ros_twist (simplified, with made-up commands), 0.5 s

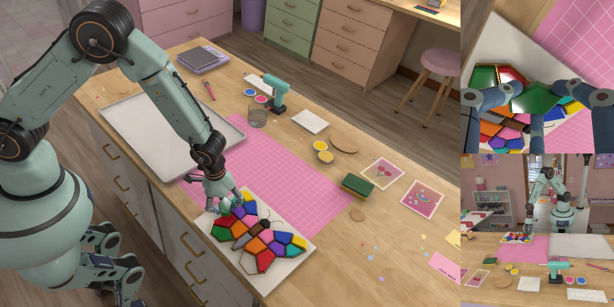R 358 -349 61, 15 -9 -99, 98 15 14, 42, tips 0 -28 146, 25 15 146, -25 14 146. Base. Camera -36 -805 891, 47 52 -71, 76 -65 2

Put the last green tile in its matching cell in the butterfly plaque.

twist: {linear: {x: -0.087, y: -0.249, z: -0.013}, angular: {x: -0.01, y: -0.06, z: 0.51}}
gripper: {position: 0.027}
thumb: {thumb_x: 0.000, thumb_y: 0.000, thumb_z: 0.000}
index: {index_x: 0.000, index_y: 0.000, index_z: 0.000}
middle: {middle_x: 0.000, middle_y: 0.000, middle_z: 0.000}
cmd_vel: {linear: {x: 0.000, y: 0.000}, angular: {z: 0.000}}
